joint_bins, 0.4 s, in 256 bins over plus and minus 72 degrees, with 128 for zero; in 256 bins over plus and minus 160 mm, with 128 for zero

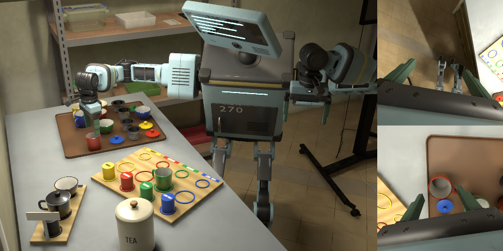R joints -39 56 84 118 85 -103 37, 222 -607 863, 0 -1 -100, -68 -73 1, 76. L joints 149 48 -82 119 -60 105 -104, 391 202 1058, 0 0 -100, 0 -100 0, 110. Torso joints 326. Base. Camera 1619 42 1654, -87 -16 -46, -17 98 0

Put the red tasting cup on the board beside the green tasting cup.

128 128 125 127 127 130 127 176 128 128 128 128 128 128 128 255 128 128 128 128
